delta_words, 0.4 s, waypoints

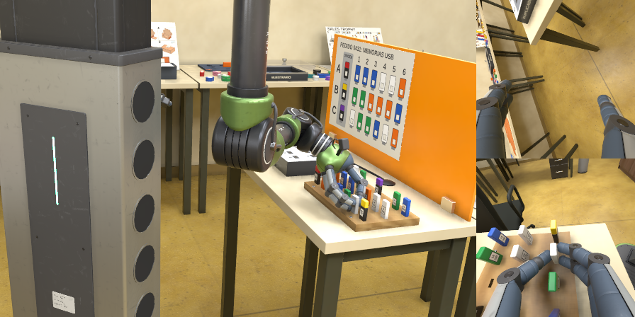R 286 460 1115, 33 63 -71, -93 6 -37, 6, tips 0 -13 145, 12 10 146, -12 11 146. L -221 398 1501, 27 69 67, -26 72 -64, 126, tips 0 75 145, 12 -74 147, -12 -74 147. Base. Camera 1263, 2 31 95, 100 -5 0

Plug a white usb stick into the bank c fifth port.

R up 22 close 6t500507497i500494497m500493497 L right 0 B500500500
